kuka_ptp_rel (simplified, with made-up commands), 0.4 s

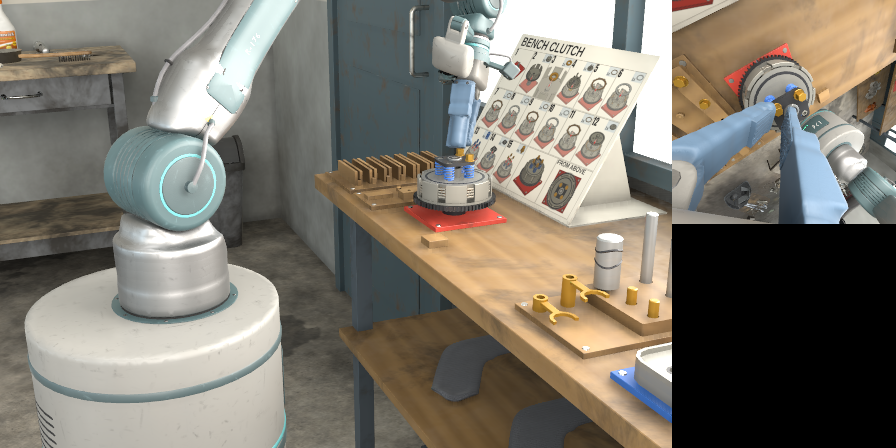R joints -11 35 79 -9 88 -114, 563 62 118, -33 -23 -91, -73 -55 40, 13. Torso joints 84. Base. Camera -291 -1059 437, 46 83 -31, 87 -49 -3

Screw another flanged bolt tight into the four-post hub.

PTP_REL {A1 -0.18, A2 0.16, A3 -0.20, A4 -0.32, A5 0.54, A6 -0.28}
